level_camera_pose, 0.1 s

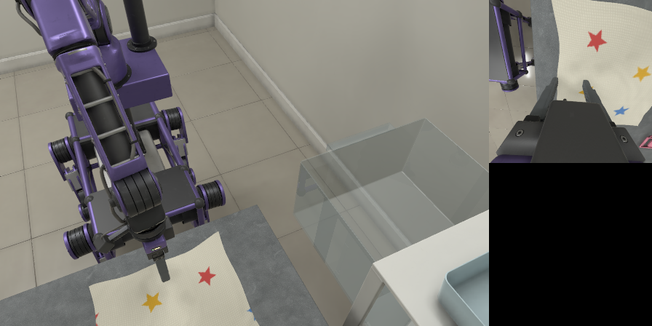R -177 749 401, 0 100 0, 44 0 -90, 50. Camera 1516, 0 74 68, 100 0 0
R456687350500600500544500410050

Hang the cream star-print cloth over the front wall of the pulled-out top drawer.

R456692350500600500545500411050
